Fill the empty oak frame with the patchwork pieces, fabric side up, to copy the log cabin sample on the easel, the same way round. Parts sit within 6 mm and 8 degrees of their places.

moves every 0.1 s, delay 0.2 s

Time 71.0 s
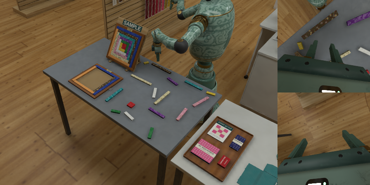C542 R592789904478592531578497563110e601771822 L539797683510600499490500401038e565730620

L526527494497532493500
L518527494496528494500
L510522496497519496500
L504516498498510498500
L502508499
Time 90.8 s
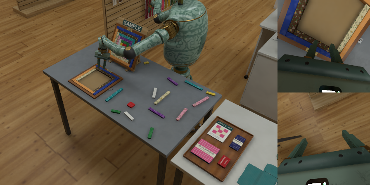C542 R536789885478592531578497563110e545771804 L428809668488595472406498535038e485751633

L549500470495464499500
L549500470496465499500
L549500470496465498500
L549500471496464497500
L549499471496464496500
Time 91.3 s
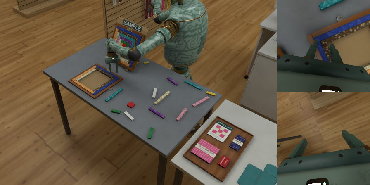C542 R536789885478592531578497563110e545771804 L455809652510593463405498470038e493744618

L549499470497464496500
L549500471497465496500
L548500471497465495500
L548500471498465495500
L548499471499465495500
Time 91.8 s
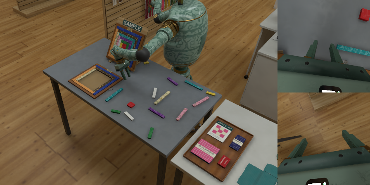C542 R537789885478592531578497563110e545771804 L484809634539589476449499414038e510732601

L548499472499465496500
L547499472500466496500e541471486
L547499471501466495500e542474489
L546499472501466495500
L546499472501466496500
